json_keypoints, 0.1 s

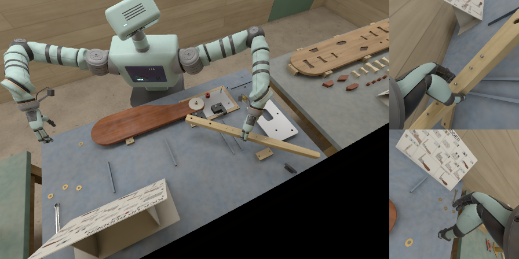R 468 -349 207, 0 0 -100, 98 22 0, 63, tips 13 2 104, 17 77 105, 3 77 105. L 424 476 105, 0 0 -100, -94 33 -1, 30, tips 13 -17 104, 17 -60 105, 4 -60 105. Base. Camera 844 269 845, -52 -3 -85, -1 100 -3
{"right": {"points": [467.7, -348.9, 326.7, 427.1, -357.6, 206.8, 507.9, -339.8, 206.7], "thumb": [12.7, 1.6, 104.3], "index": [17.4, 77.0, 105.0], "middle": [2.9, 76.9, 105.4]}, "left": {"points": [423.8, 476.2, 225.1, 400.8, 483.9, 105.0, 447.9, 467.2, 105.2], "thumb": [13.2, -17.3, 104.4], "index": [17.4, -59.7, 105.1], "middle": [3.5, -59.9, 105.4]}, "base": [0.0, 0.0, 0.000]}

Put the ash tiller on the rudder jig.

{"right": {"points": [467.3, -349.5, 326.6, 426.6, -358.2, 206.7, 507.7, -340.6, 206.6], "thumb": [12.8, 1.3, 104.3], "index": [17.3, 77.1, 105.0]}, "left": {"points": [435.7, 458.5, 226.6, 419.6, 464.2, 106.5, 452.5, 451.5, 106.6], "thumb": [15.5, -46.7, 94.1], "index": [16.9, -40.7, 99.2], "middle": [3.5, -48.5, 101.5]}, "base": [1.0, 4.3, 0.025]}
